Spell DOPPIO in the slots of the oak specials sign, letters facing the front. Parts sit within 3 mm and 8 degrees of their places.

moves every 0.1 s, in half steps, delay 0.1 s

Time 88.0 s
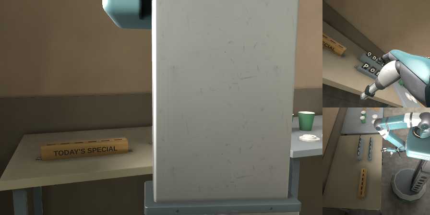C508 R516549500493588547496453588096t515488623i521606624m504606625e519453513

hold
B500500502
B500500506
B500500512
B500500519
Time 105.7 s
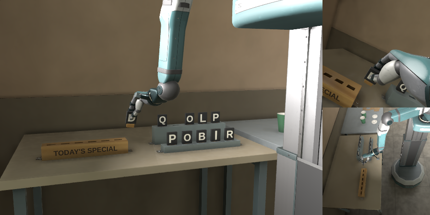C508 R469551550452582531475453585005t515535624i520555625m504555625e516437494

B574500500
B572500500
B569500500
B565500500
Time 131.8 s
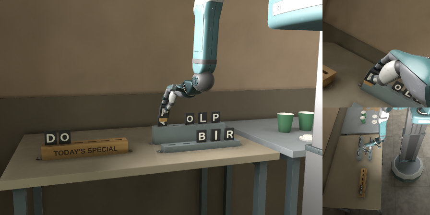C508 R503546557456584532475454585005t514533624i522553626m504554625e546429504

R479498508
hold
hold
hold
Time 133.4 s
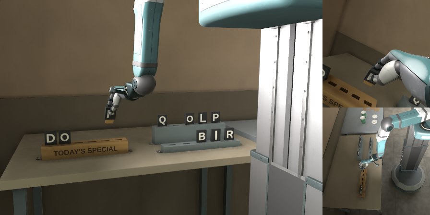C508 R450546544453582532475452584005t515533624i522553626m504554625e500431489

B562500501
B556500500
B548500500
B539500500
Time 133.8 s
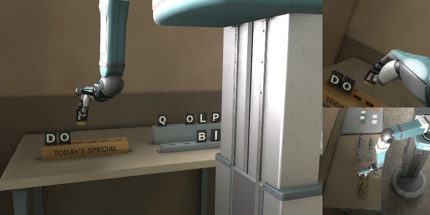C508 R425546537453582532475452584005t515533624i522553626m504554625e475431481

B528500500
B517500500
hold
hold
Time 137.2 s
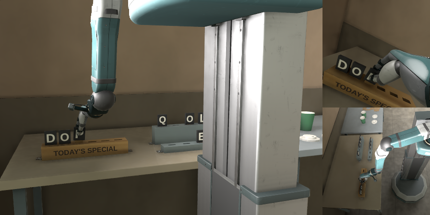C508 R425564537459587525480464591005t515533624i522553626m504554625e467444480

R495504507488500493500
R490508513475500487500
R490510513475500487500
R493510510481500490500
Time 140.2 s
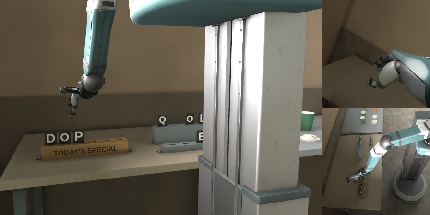C508 R413549556462587530473458587035t515522625i521572625m504572626e467439480

B471500500
B465500500
B459500500
B453500500
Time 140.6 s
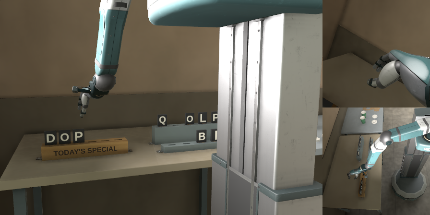C508 R424549560462587530473458587035t515522625i521572625m504572626e478439484

B447500500
B442500500
B437500500
B434500499
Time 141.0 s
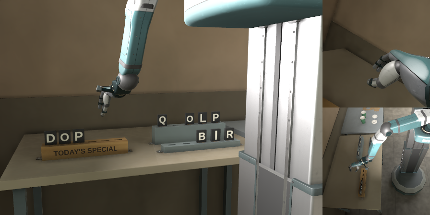C508 R445549566462587530473458587035t515522625i521572625m504572626e498439490

B431500499
B428500500
B426500500
B425500500
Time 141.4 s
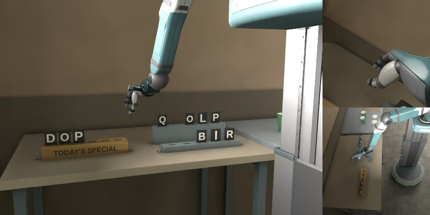C508 R472549575462587530473458587035t515522625i521572625m504572626e526439499

B425500500
B426500500
B427500500
B429500499
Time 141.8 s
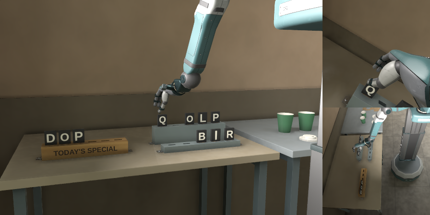C508 R502549584462587530473458587035t515522625i521572625m504572626e556439508

B431500499
B434500500
B438500500
B442500500
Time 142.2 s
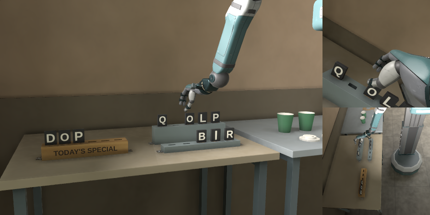C508 R531549593462587530473458587035t515522625i521572625m504572626e584439517

B447500500
B453500500
B460500500
B466500500
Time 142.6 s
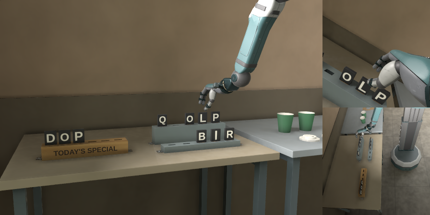C508 R552549600462587530473458587035t515522625i521572625m504572626e605439524

B473500500
B480500500
B487500500
hold
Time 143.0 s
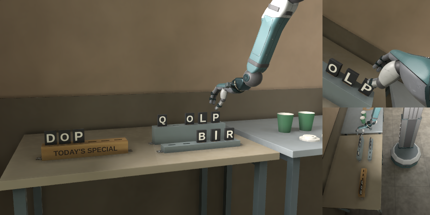C508 R564549604462587530473458587035t515522625i521572625m504572626e617439527

hold
hold
R496520498t500506500i500495500m500494500 B500500500
R494540498
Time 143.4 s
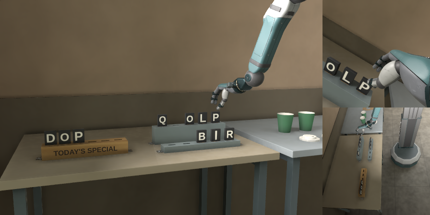C508 R565549604462587530473458587035t515522625i521572625m504572626e618439528

R494548498t500506500i500495500m500494500
R494540499500500500500t500505500i500495500m500494500
R496532498t500505500i500495500m500494500
R501522498t500505500i500495500m500494500
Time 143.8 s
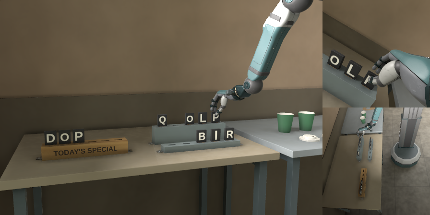C508 R564557604462588530472458587021t515529625i521566625m504564626e618448527

R503512499t500505500i500495500m500494500
Rt500505500i500495500m500494500
Rt500505500i500494500m500494500
Rt500502499i500499499m500498499
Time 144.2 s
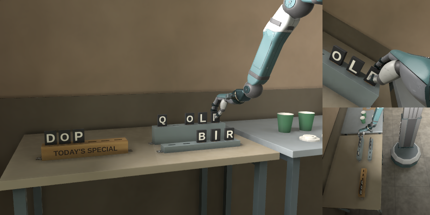C508 R564560604462587530472458587009t515534625i522560626m504557626e619451526

Rt500508497i499496498m500498498
Rt501514495i499493497m501496497
Rt501517494i499490497m501494497
hold
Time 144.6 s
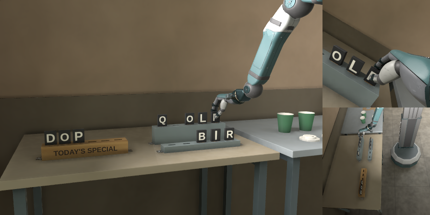C508 R564560604462588530472458587007t515535624i521558625m504556626e619451526

R499496502
R499488502
R500476500
R501456498
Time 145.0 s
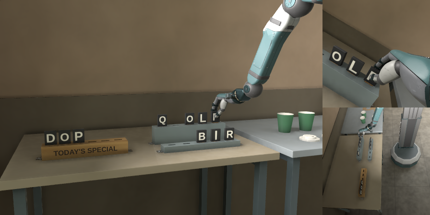C508 R564559604462588530472459587006t515535624i521558625m505556625e619450526

R501440492
R505444463502500505500
R508460430502498510500
R509480413503498512500
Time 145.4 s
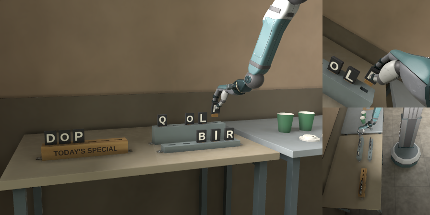C508 R564549601460587530473457586005t515536624i521557625m505556625e617438527

R507494412503496512500
R505502426502496510500
R505502448501498507500
R501502472
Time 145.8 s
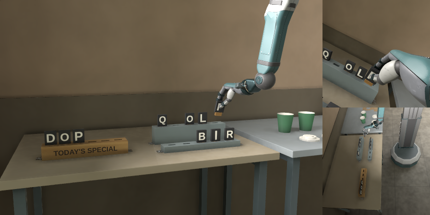C508 R566546584453582532475453585005t515536624i521557625m505556625e614432525

hold
hold
hold
hold
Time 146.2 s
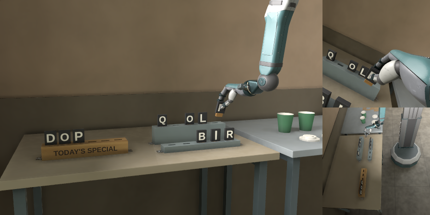C508 R566546580451582531475453584005t515536624i521557625m505556625e613432525

R501500498500500500500 B504500500
B511500500
R498500499 B520500500
B528500500
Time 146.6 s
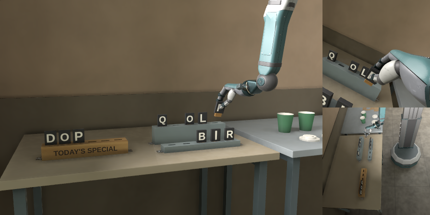C508 R564546579451581531475453584005t515536624i521557625m505556625e612432524

B536500500
B543500500
B550500500
B556500500
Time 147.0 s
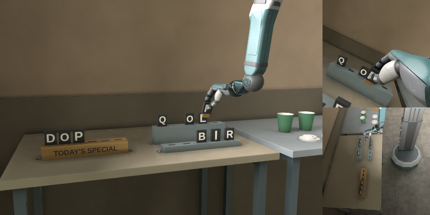C508 R548546575451582531475453584005t515536624i521557625m505556625e598432520

B561500501
B565500501
B569500500
B571500500
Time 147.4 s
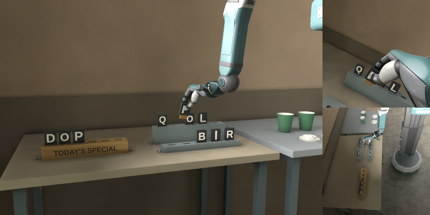C508 R523546567451582531475453584005t515536624i521557625m505556625e574432512

B573500500
B574500500
B574500500
B572500501
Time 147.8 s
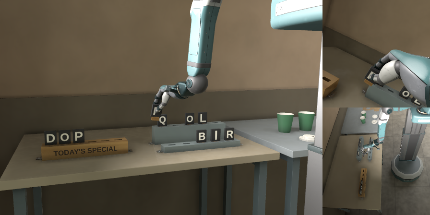C508 R494546558451582531475453584005t515536624i521557625m505556625e545432503

B570500501
B567500500
B563500500
B558500500
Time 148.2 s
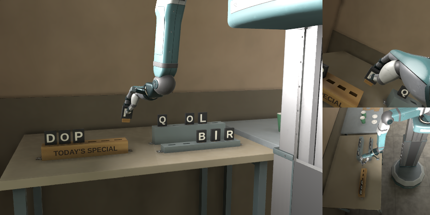C508 R466546549451582531475453584005t515536624i521557625m505556625e517432494

B552500500
B545500500
B538500500
B531500500
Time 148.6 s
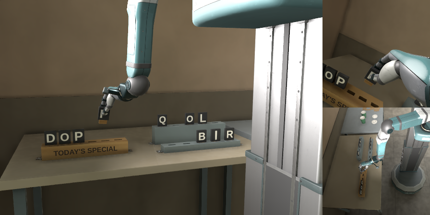C508 R446546542451582531475453584005t515536624i521557625m505556625e495432487

B523500500
B515500500
hold
hold
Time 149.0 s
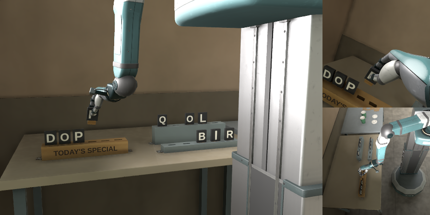C508 R437546540452582531475453584005t515536624i521557625m505556625e485432484

hold
R500514500502500501500 B501500500
R496530498504498500500
R496548498506498501500
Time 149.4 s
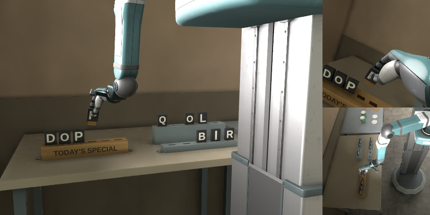C508 R437548540451581532475452584005t515536624i521557625m505556625e485433484

R498556499506498501500
R501552498504498500500
R498540499
R498526499
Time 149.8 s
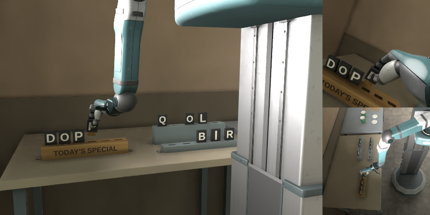C508 R437559540451580534473449582005t515536624i521557625m505556625e485445483

R500512500
hold
hold
hold
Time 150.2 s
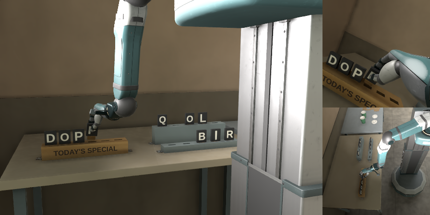C508 R436561539451580534473449582005t515536624i521557625m505556625e485449483

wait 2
R500504500
R502508501
R508512497
R511512496499500497500
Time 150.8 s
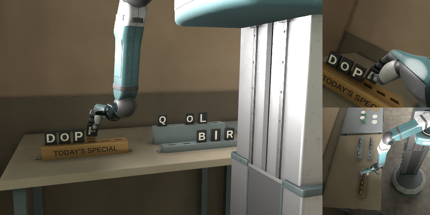C508 R436562540451580534473449582005t515536624i521557625m505556625e485450483

R504510502490500493500
R496504509481502490500
R493500510482502490500
R496500505490500493500
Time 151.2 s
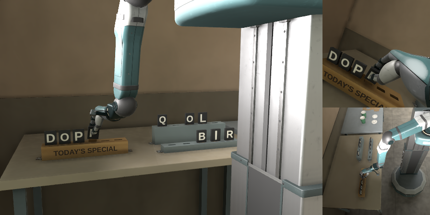C508 R437564540455584529472456585005t515536624i521557625m505556625e485448483

hold
hold
hold
R497502507490500493500
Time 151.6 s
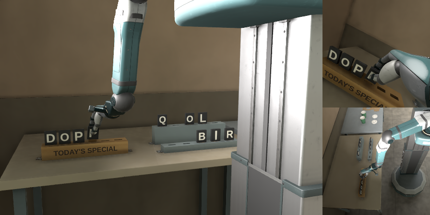C508 R437564540457587525471460587005t515536624i521557625m505556625e485446483

R492506514479502489500
R489508515478502486500
R492508509483500488500
R496504505490500493500
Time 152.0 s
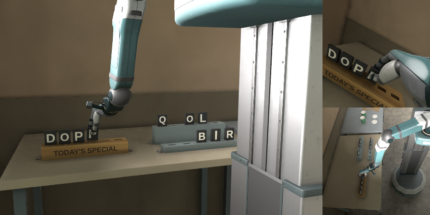C508 R436566542463592516470472591005t515536624i521557625m505556625e485444484

hold
R500500500
hold
Rt501511496i500494497m500496498
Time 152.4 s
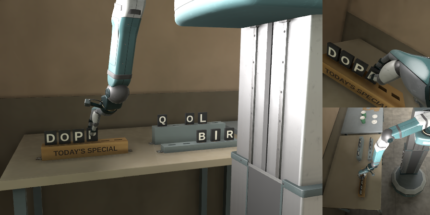C508 R435566542466593511469477592005t515536624i521557625m505556625e485443484

Rt500504499i500498499m500499499
R500502500t500499500i500501500m500501500
R500500500t500497500i500503500m500503500
R500496500t500495500i500505500m500505500
R500486500t500483500i500517500m500518500
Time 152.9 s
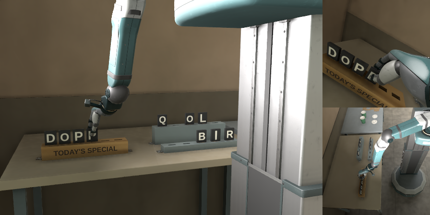C508 R435567542466593511469477592009t515534624i521558625m505557625e485444484

R500474500t500485500m500517500
R501456498504498502500t500490500
R506442496508498501500
R529448488510500502500
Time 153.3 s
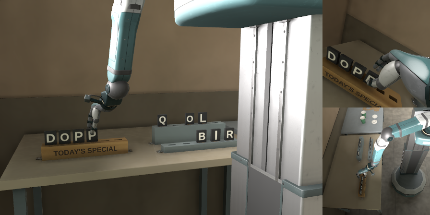C508 R435561542465593512469476592040t515519624i521574625m504575625e485438484

R552462481513502501500
R567484475514502502500
R571504472514504502500
R563514475512504503500
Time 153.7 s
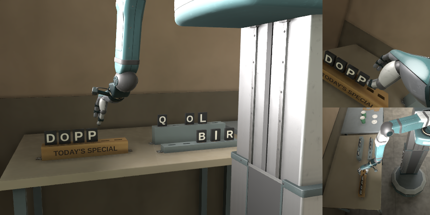C508 R444553539464591521470467590042t515518624i521575625m504576625e487430486

R547512481510504502500
R525506491
hold
R502500501
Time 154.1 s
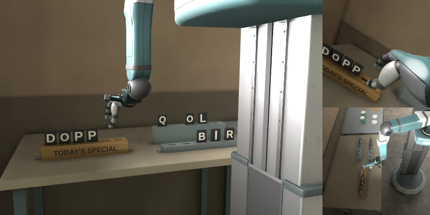C508 R454555535464589528472461588042t515518624i521575625m504576625e490432488

hold
hold
hold
B497500500
B491500500
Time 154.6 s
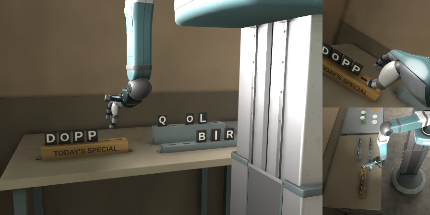C508 R455555535464589528473461588042t515518624i521575625m504576625e490432488

B482500500
B472500500
B463500500
B455500500
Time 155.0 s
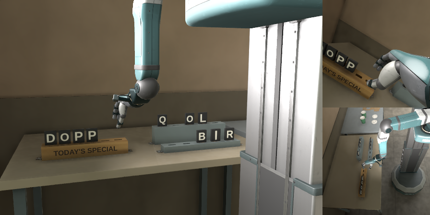C508 R463555538464589528472461588042t515518624i521575625m504576625e497432490

B448500499
B441500499
B436500499
B432500500
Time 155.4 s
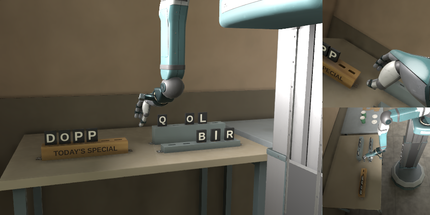C508 R485555545464589528473461588042t515518624i521575625m504576625e517432496

B429500500
B428500500
B429500500
B431500499
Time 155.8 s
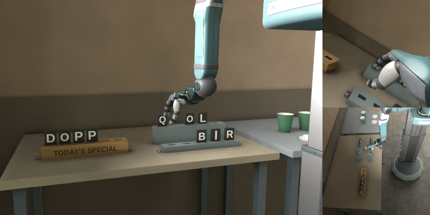C508 R513555554464589528473461588042t515518624i521575625m504576625e545432505

B433500499
B437500499
B443500500
B450500500
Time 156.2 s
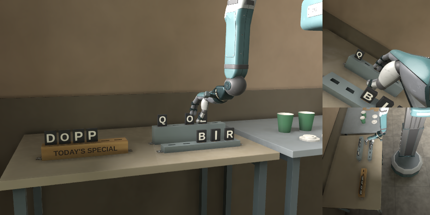C508 R540555562464589528473461588042t515518624i521575625m504576625e572432514

B458500500
B466500500
B475500500
B484500500
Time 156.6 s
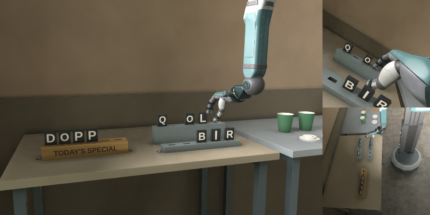C508 R556555567464589528473461588042t515518624i521575625m504576625e590432519

hold
hold
hold
hold
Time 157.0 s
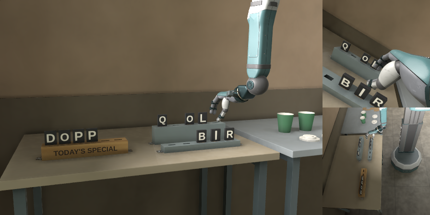C508 R558555568464589528473461588042t515518624i521575625m504576625e594432520

hold
R500520500t500506500i500496500m500495500
R498542499
R498556499t500506500i500496500m500495500
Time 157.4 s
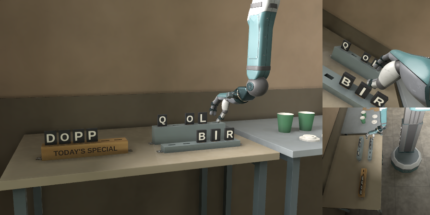C508 R558557568464589528473461588037t515521624i521573625m505573625e594434520

R500558500t500505500i500496500m500495500
R503552499t500504500i500496500m500495500
R501542498t500504500i500496500m500495500
R500530500t500504500i500496500m500495500
